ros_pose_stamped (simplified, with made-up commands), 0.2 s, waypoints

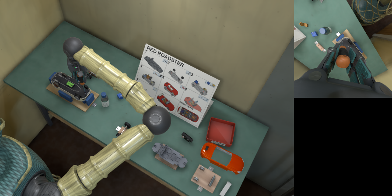R 616 8 1002, 0 2 -100, -50 86 2, 28. Camera -39 -687 2355, 45 22 -87, 47 -88 1
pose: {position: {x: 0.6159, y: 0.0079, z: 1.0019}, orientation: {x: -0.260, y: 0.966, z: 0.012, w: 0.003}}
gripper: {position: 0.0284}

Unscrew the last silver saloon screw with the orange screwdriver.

pose: {position: {x: 0.6151, y: 0.0086, z: 1.0107}, orientation: {x: -0.243, y: 0.970, z: 0.012, w: 0.003}}
gripper: {position: 0.0193}
